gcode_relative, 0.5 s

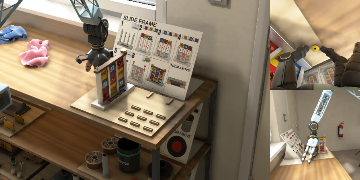R 648 -181 36, 1 0 -100, 67 75 0, 36, tips 0 -31 176, 30 124 157, 0 28 178, -30 124 157. Camera -780 -1180 1075, 73 42 -53, 48 -88 -3

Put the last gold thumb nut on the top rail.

G91 G1 X-0.2 Y-0.6 Z-0.6 A0.0 B0.0 C0.0 S14.9
M100 (thumb) 0.0 6.0 -0.1
M100 (middle) 0.0 -6.5 0.0
